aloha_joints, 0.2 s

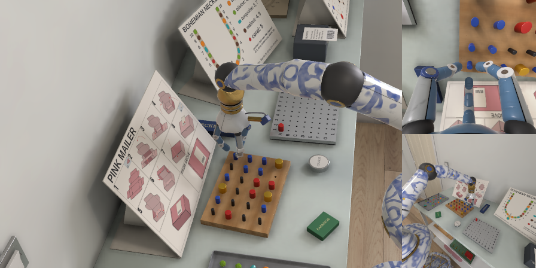R joints 3 53 -42 73 35 66 -89, 570 -252 882, 0 -1 -100, 74 67 -1, 30, tips 0 -23 146, 20 12 147, -20 12 147. Torso joints 497. Camera 641 924 2017, 1 -74 -67, -99 7 -10
[0.044, 0.933, -0.737, 1.282, 0.619, 1.151, -1.554, 0.21, 0.000, -0.023, 0.146, 0.020, 0.012, 0.147, -0.020, 0.012, 0.147, 0.497]

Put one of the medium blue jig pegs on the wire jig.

[0.045, 0.933, -0.732, 1.291, 0.622, 1.138, -1.559, 0.21, 0.000, -0.023, 0.146, 0.020, 0.012, 0.147, -0.020, 0.011, 0.147, 0.497]
